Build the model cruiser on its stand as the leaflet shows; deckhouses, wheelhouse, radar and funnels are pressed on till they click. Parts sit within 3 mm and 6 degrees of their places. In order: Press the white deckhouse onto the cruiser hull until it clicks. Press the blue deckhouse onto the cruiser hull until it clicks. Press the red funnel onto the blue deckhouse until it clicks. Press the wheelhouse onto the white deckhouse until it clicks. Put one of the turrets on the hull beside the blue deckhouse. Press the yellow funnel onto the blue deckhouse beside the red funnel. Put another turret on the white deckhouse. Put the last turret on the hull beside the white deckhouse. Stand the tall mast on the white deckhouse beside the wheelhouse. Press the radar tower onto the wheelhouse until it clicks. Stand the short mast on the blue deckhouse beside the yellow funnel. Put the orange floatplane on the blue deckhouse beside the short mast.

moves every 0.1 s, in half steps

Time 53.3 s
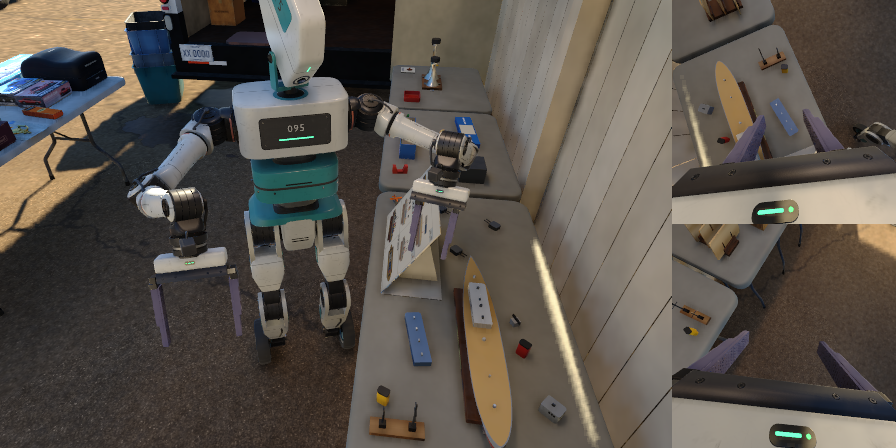C538 R431676383509589455402500481128e383648468 L553678449484591462408500538070e589654534

B500500429
B500500429
B500500433
B500500440
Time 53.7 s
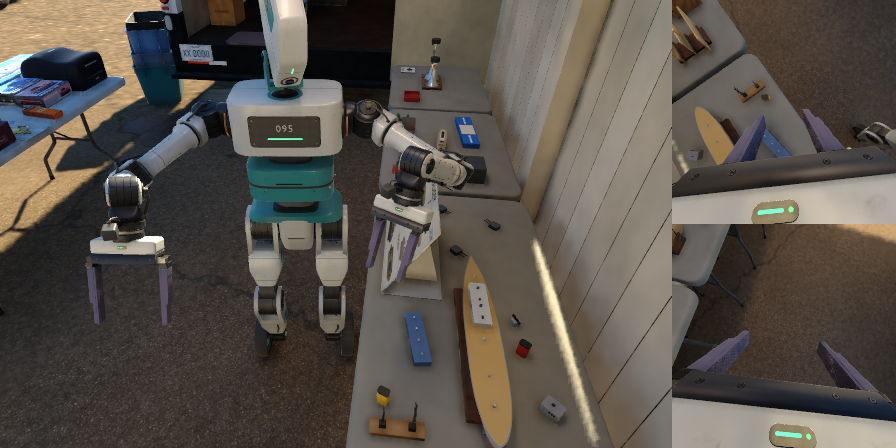C538 R388676395498589454400500504128e363648487 L522678430476591467419500559070e578654507

L500500500499500502500 B500500449
L502500501 B500500461
B500500475
R502500498 B501500489
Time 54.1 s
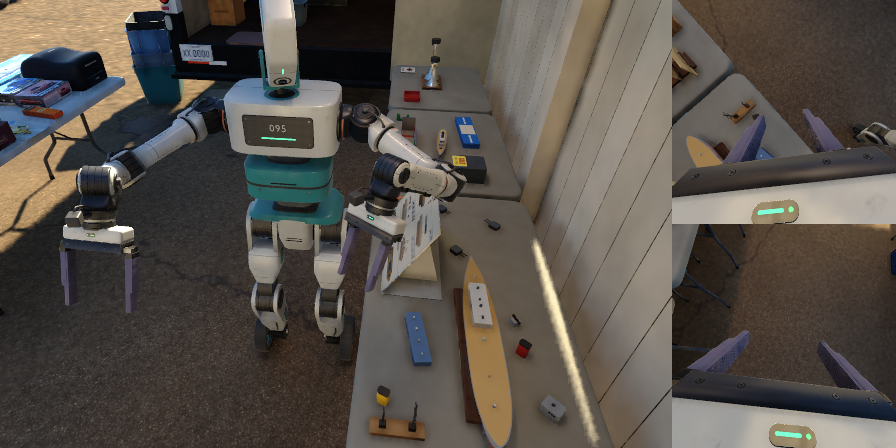C538 R370676404493589454401500515128e354648500 L507678425472591470426500567070e570654493

R505500497 L504500501 B508500498
B521500502
B537500501
B548500500
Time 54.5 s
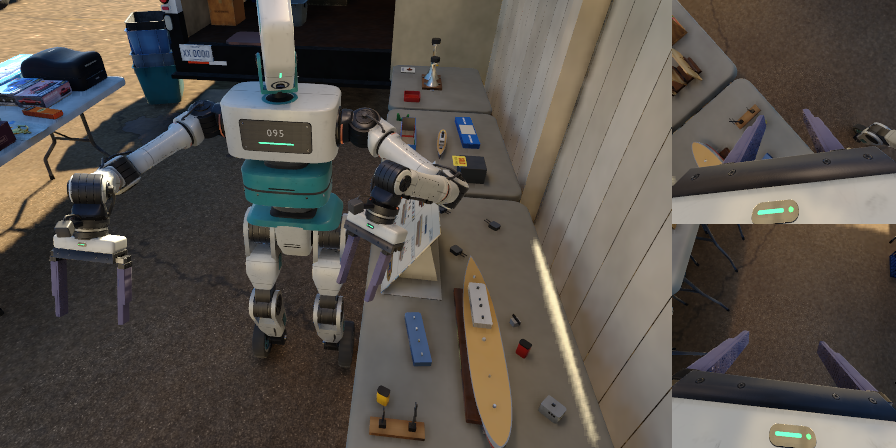C538 R370676395493588454401500515128e353647491 L507677417472591469426500567070e569654485

B553500500
B551500500
B543500500
B530500500
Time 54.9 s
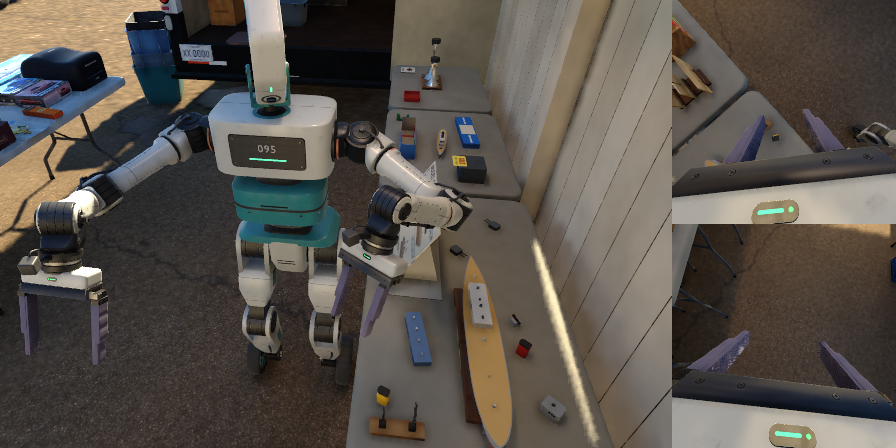C538 R367677371493589455401500515128e351647469 L504678392472591470426500567070e566654463

B514500501
B502500503
B498500507
B500500513
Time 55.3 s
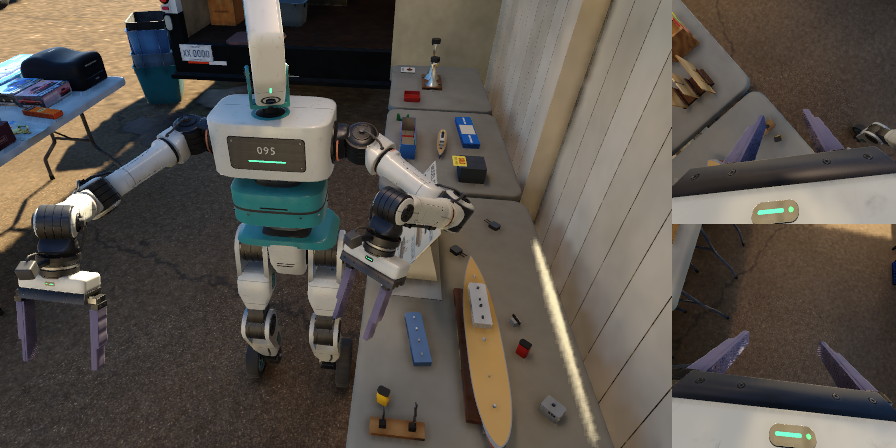C538 R369676369494589454401500513128e351647464 L506677392473591469425500566070e567654460

B503500519
B504500525
R502500500 L502500500 B504500531
B505500536
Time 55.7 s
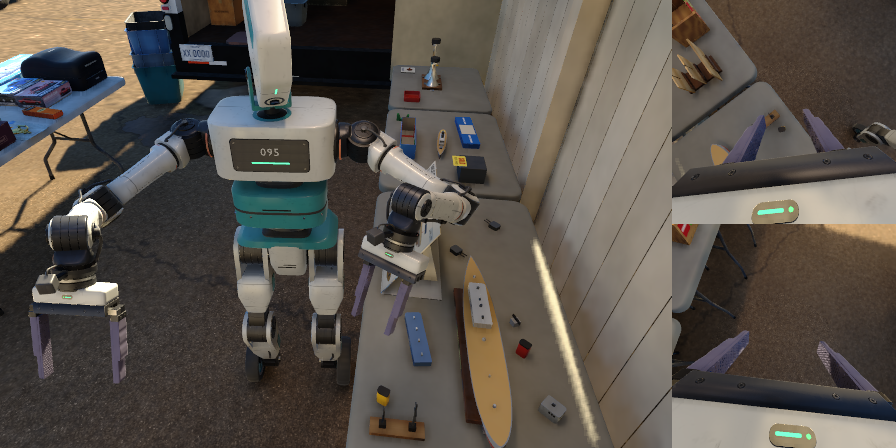C538 R383676360498589454400500505128e356647456 L517678395475591467420500560070e572654468

L502500501 B506500542
B507500547
R503500499 B507500552
L502500501 B507501556
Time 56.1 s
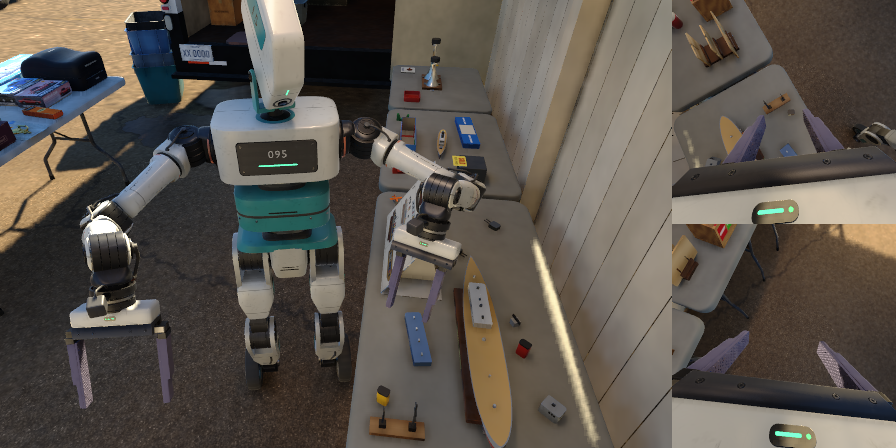C538 R410677348505589454401500490128e368647439 L537678403480591464412500547070e580654482

B508501560
B509501564
B509500568
B509500572
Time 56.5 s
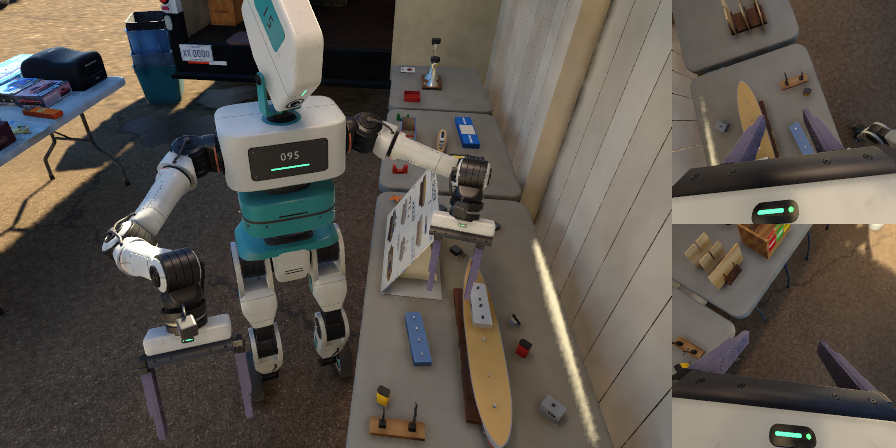C538 R449677339514589456405500470128e389647420 L562678418488591461404500528070e588654504

R502498501 B509501575
B510501577
L501500501 B510501579
B511501581
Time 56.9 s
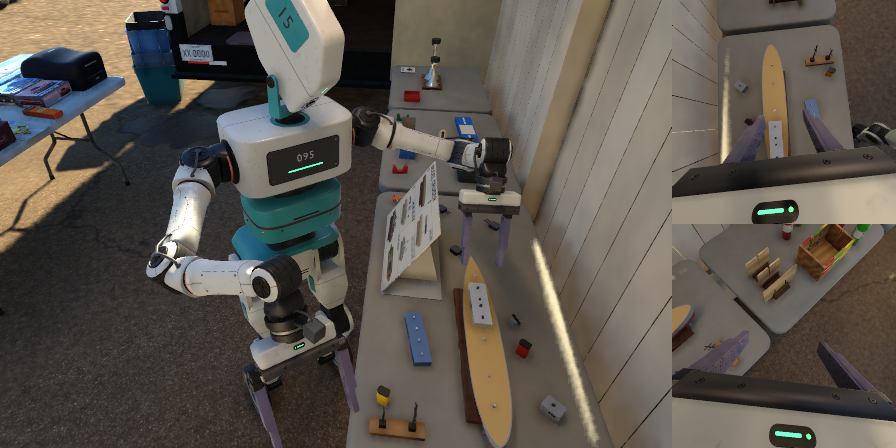C538 R496677339524589461414500448128e417647404 L587678443498591459400500504070e591654532

R500500500 B511501583
B511500584
B511501584
B511501584
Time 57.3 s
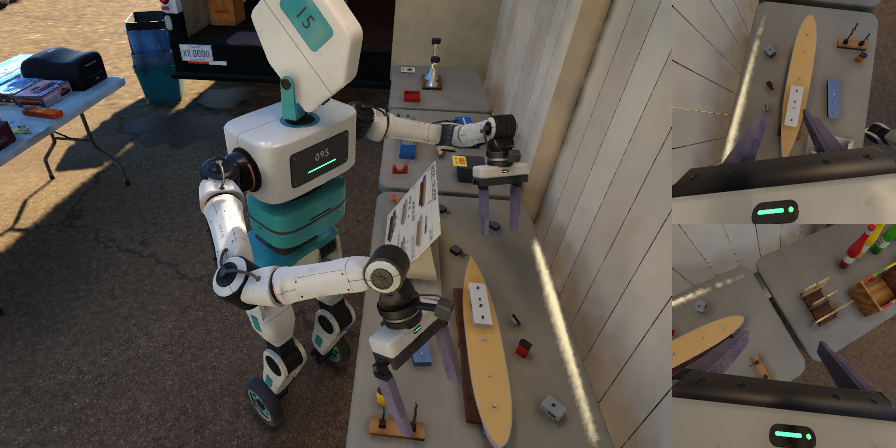C538 R545677351533589468431500428128e452647393 L606678475509591460402500479070e587654562

B511501583
B510501583
B510501582
B510501580
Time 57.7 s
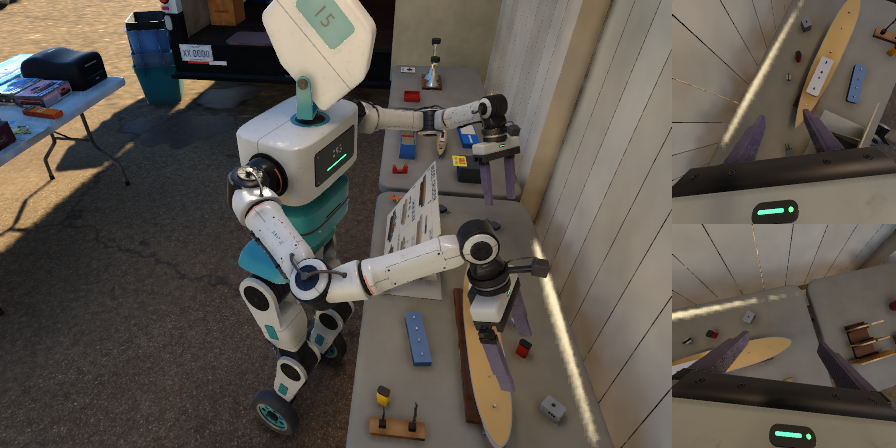C538 R588676375540589477451500413128e488647392 L616678510518591463411500455070e575654590

B510500578
B510500575
B510501573
B509501570
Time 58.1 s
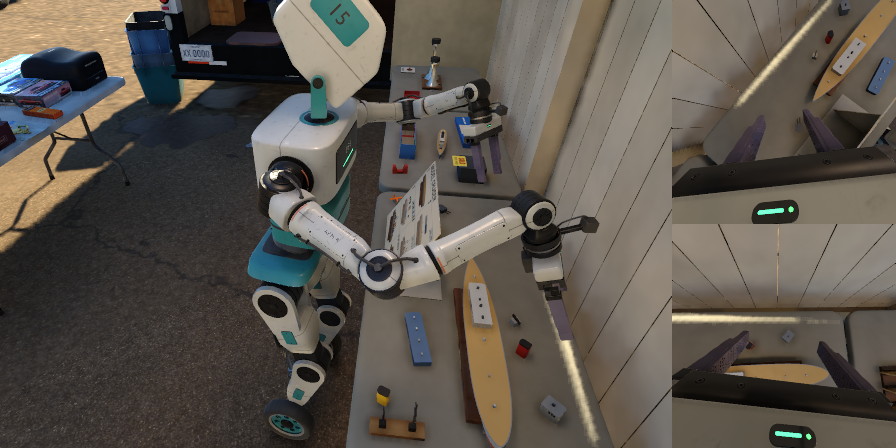C538 R621677405544589487472500404128e520647399 L617678543526591468424500435070e559654612

B509500566
B508500562
R499500496 B507501557
B507501553
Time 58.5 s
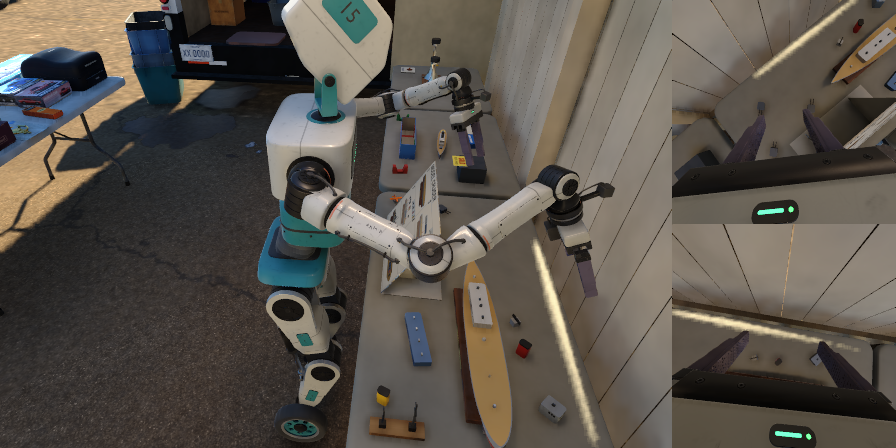C538 R642677434546589495491500400128e544647411 L612678570532591474437500422070e542654627

L500500500 B507500549
B506500544
B505500538
R498500499 L501500498 B504500532
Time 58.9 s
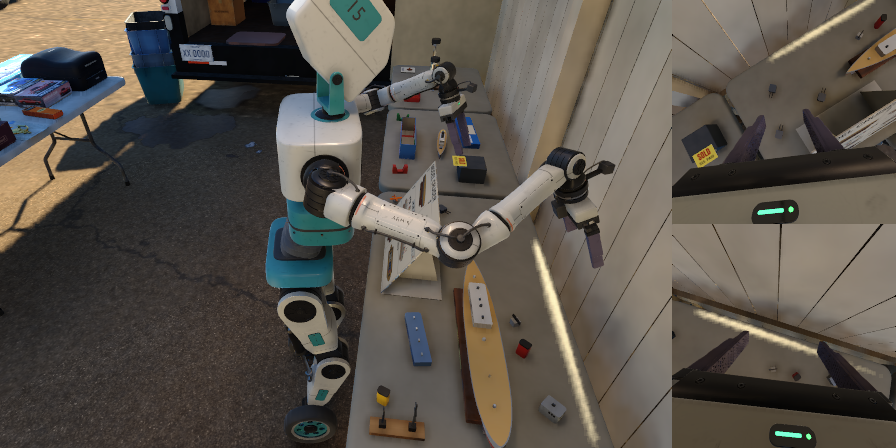C538 R653676457546589501504500400128e561647421 L607678587535591478448500415070e529654635

B503500527
R499500497 B503500521
B502500515
R499500497 L501500498 B501500510
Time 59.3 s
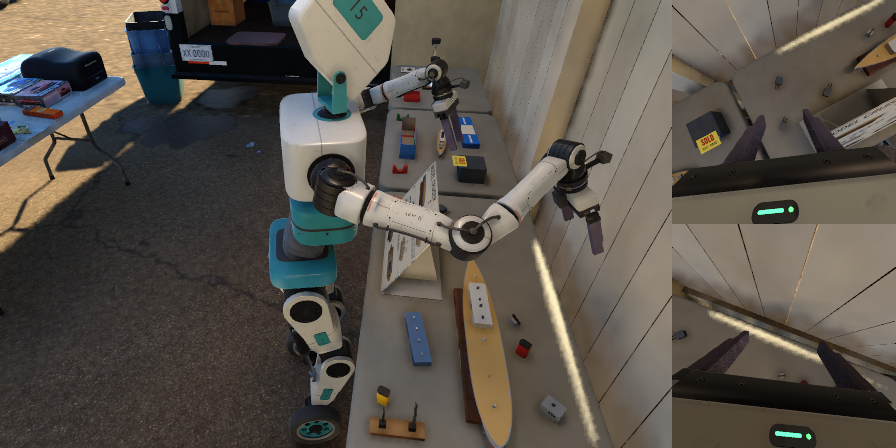C538 R657677467546589504510500400128e568647427 L603678595536591480453500412070e522654638

hold
hold
hold
hold
hold
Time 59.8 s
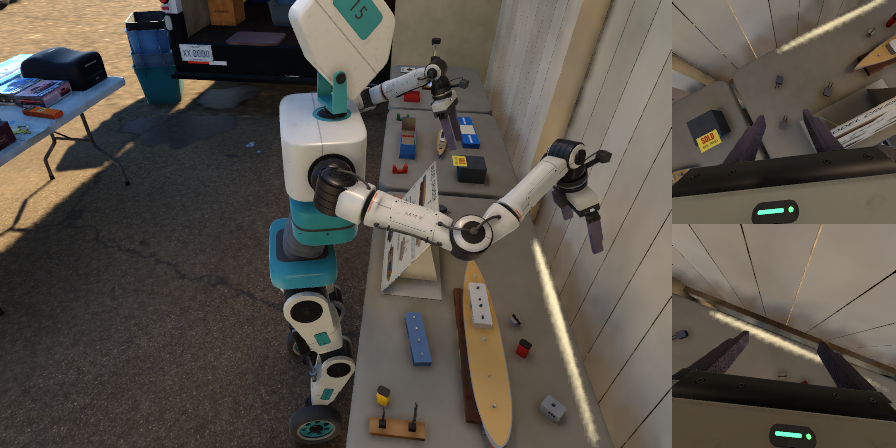C538 R657676467546589505510500400128e568647427 L603678595536591480453500412070e521654638

E493499
E472499
E441499
E408499
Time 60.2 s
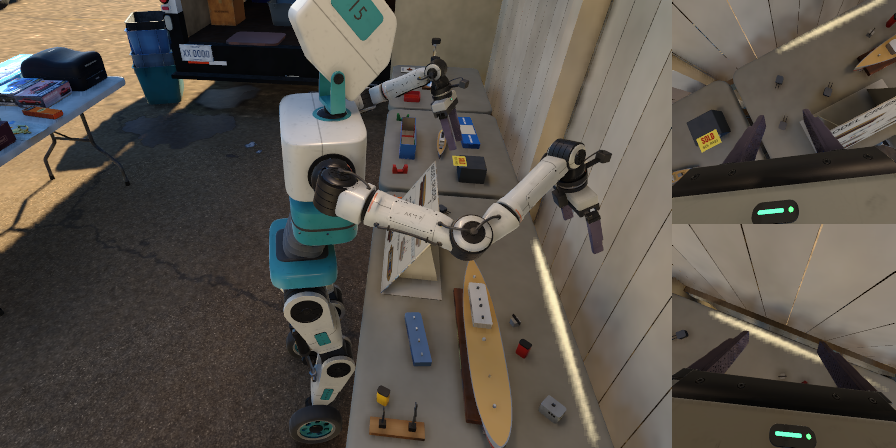C538 R657676468546589505510500400128e568647427 L603678595536591480453500412070e521654638

E381499
E364499
E359499
E366499
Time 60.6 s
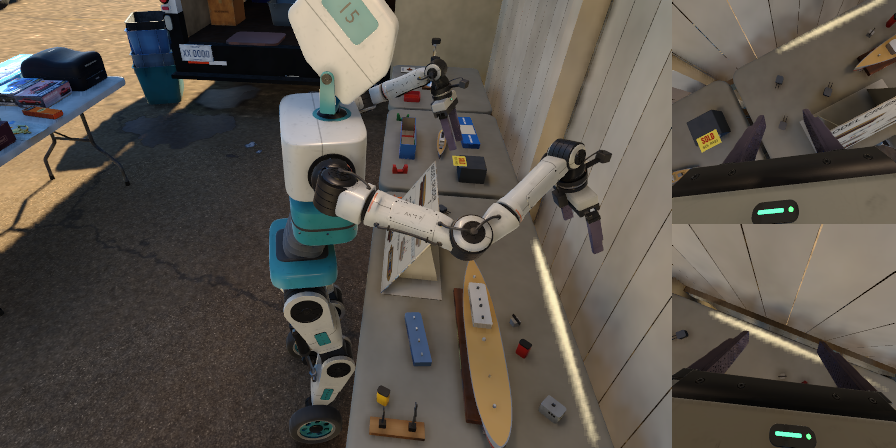C538 R657676467546589505510500400128e568647427 L603678595536591480453500412070e521654638

E386499
E416499
E451499
hold
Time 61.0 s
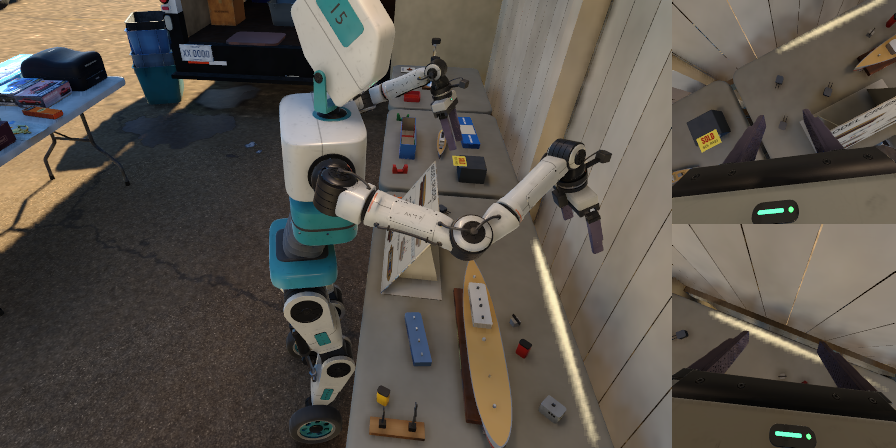C538 R657676468546589505510500400128e568647427 L603678595536591480453500412070e521654638

hold
hold
hold
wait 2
R489506493
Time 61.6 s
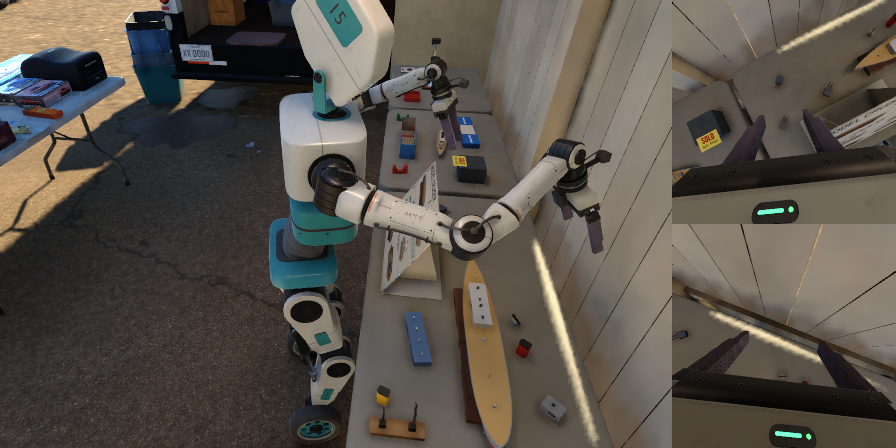C538 R657676468546589505510500400128e568647427 L603678595536591480453500412070e521654638

R477516483500504500500
R459528466500512503500
R442538454500520503500
R436542451501528504500
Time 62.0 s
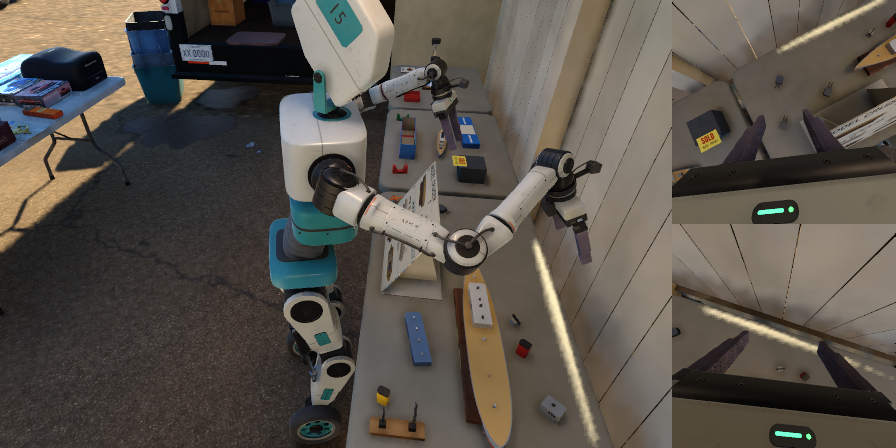C538 R648682461546589500501500400128e563653419 L603678595536591480453500412070e521654638

R436542451502534506500
R438542452501536507500
R437542455501536507492
R434540457501536507500
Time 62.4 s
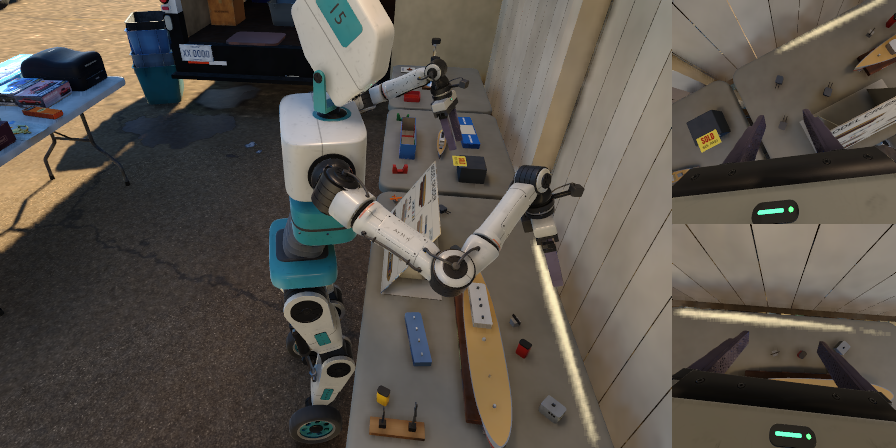C538 R634691451541591490475500403128e556658410 L603678595536591480453500412070e521654638

R434542460501536507485
R432542464502536506500
R430542468502536506490
R428542472503536508500e468504469
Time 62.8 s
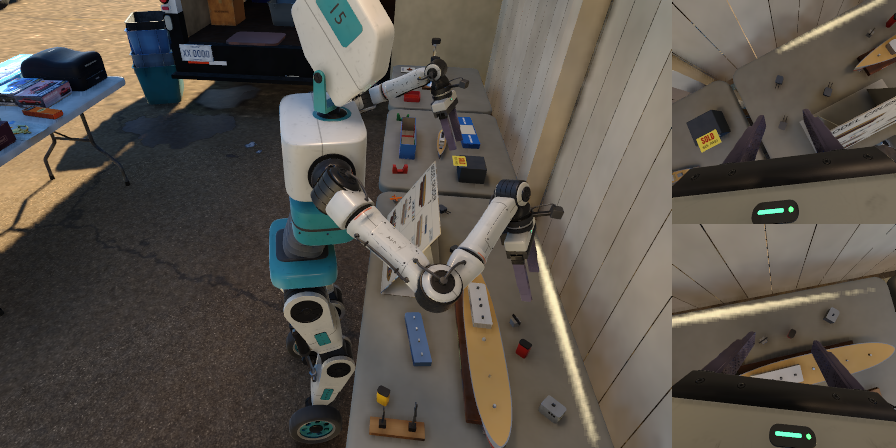C538 R619701442533592481449500414105e548662403 L603678595536591480453500412070e521654638

R427544478505536506493e469490466
R428544482504536505500e471494472
R426544486504536505493e470510480
R424544493505536506500e472512484
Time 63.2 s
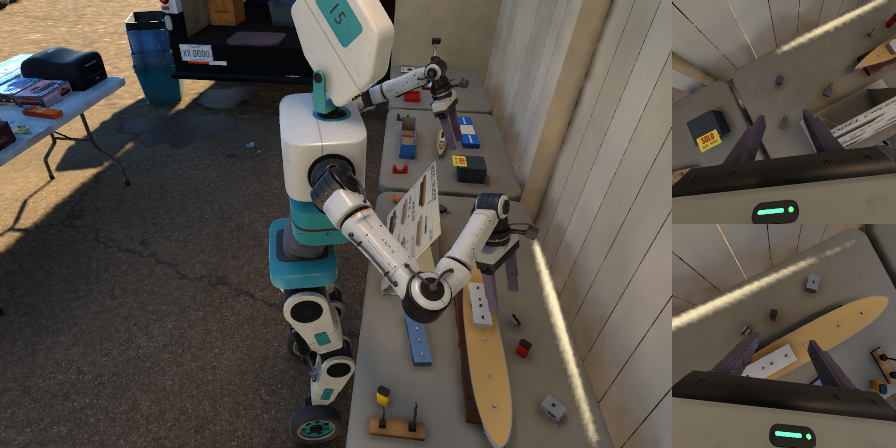C538 R603710438524594476428501431091e541662397 L603678595536591480453500412070e521654638

R425542498505536506493
R424542503504536505500e479504486
R423542509505536504496e480500488
R425540515505536504500
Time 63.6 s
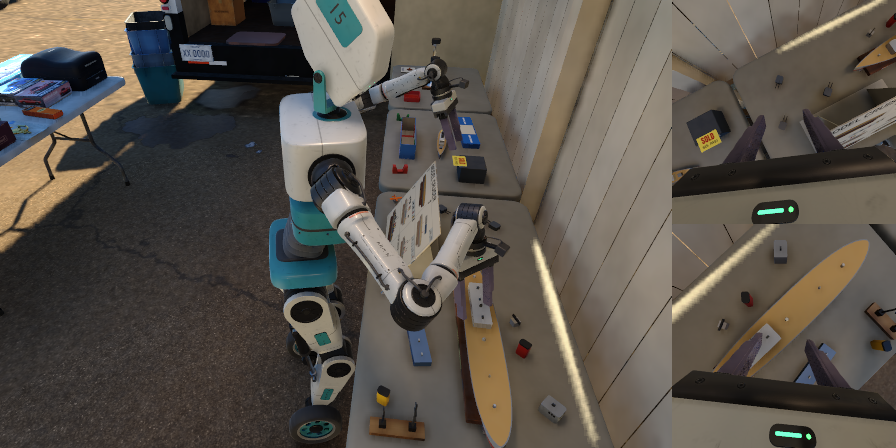C538 R586720439515595474412501453080e536663394 L603678595536591480453500412070e521654638

R425540518505536504500
R425542518505536504500
R427544516505536504500
R428548518506534501500
